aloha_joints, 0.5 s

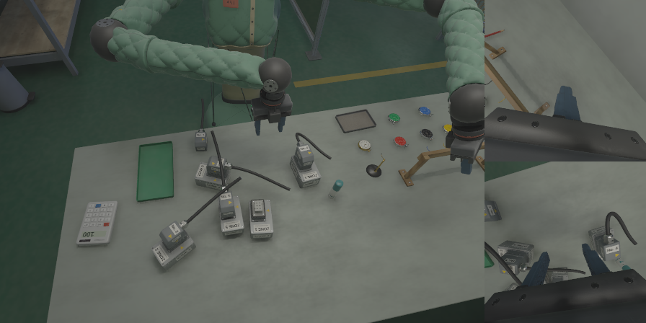R joints 97 19 -90 92 -85 91 -117, 787 94 184, 3 1 -100, -19 98 0, 62. L joints 107 55 -105 76 70 -81 72, 958 616 226, 32 39 -86, 77 -64 0, 0. Torso joints 561. Camera 1344 14 875, -53 -1 -85, 0 100 -1
[1.863, 0.965, -1.827, 1.331, 1.224, -1.413, 1.258, 0.00, 1.697, 0.324, -1.567, 1.605, -1.488, 1.585, -2.047, 0.56, 0.561]

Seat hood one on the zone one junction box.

[1.861, 0.965, -1.827, 1.327, 1.226, -1.411, 1.255, 0.00, 1.713, 0.590, -1.579, 1.924, -1.654, 1.492, -1.924, 0.60, 0.561]
